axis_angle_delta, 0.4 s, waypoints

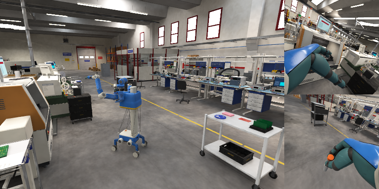R 589 -423 1055, 44 -4 -90, -9 -100 0, 12, tips 15 31 124, 21 58 125, 4 59 125. L 529 411 1477, 69 -63 -35, -70 -70 -14, 96, tips 15 12 123, 21 -106 124, 4 -106 125. Base. Camera -1364 2402 1805, 40 -89 -23, -91 -41 -1

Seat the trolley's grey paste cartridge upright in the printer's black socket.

right position: 0.1 0.0 0.0; gripper: 0.0; thumb: 0.2 0.9 -0.2; index: -0.1 -0.8 -0.3; middle: 0.0 -0.2 -0.1
left position: 0.1 0.0 -0.1; rotation: 0.51 0.86 -0.03 0.1
base: 11.9 -3.1 9.3
